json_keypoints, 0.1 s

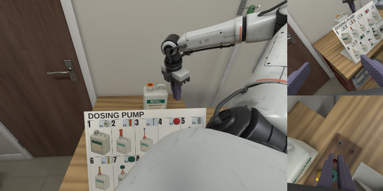R 249 -593 193, -14 -24 -96, -87 50 0, 10. L 426 120 347, 12 -87 -48, -98 -3 -21, 128. Head -58 35. Camera 117 -75 560, 43 -69 -58, -85 -53 0
{"right": {"points": [266.1, -564.4, 308.7, 262.3, -600.2, 193.3, 236.1, -585.1, 193.4]}, "left": {"points": [410.8, 224.6, 404.7, 353.3, 118.2, 332.2, 498.1, 122.1, 362.7]}, "head": [-1.012, 0.615]}

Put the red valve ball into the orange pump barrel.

{"right": {"points": [297.5, -569.0, 338.6, 297.7, -604.5, 223.2, 272.1, -594.4, 223.3]}, "left": {"points": [410.6, 224.5, 404.6, 353.3, 118.0, 332.1, 498.0, 122.2, 362.7]}}
